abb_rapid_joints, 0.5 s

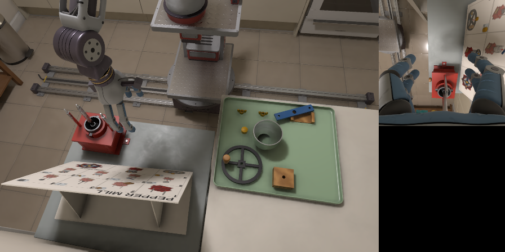R joints 11 29 104 12 49 -23, 772 -65 200, 0 16 -99, 100 8 2, 103, tips 18 -60 147, 18 59 147, -18 59 147, -18 -59 147. Torso joints 492. Base. Camera 1119 217 832, -45 -14 -88, -17 98 -7
MoveAbsJ [11.0,28.7,104.0,11.6,49.4,-23.3], vmax, fine, tool0;
g_MoveTo 102.8;
Set_thumb [18.3,-59.6,146.7];
Set_index [18.4,59.2,146.7];
Set_middle [-18.4,59.4,147.0];
Set_ring [-18.4,-59.3,146.8];
Set_torso [491.5];
Set_base [0.0,0.0,0.0];

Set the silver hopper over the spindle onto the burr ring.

MoveAbsJ [-3.5,29.2,109.0,9.9,42.4,-12.6], vmax, fine, tool0;
g_MoveTo 103.7;
Set_thumb [18.3,-59.8,146.6];
Set_index [18.4,59.6,146.6];
Set_middle [-18.4,59.7,146.9];
Set_ring [-18.4,-59.5,146.7];
Set_base [0.0,0.2,0.0];
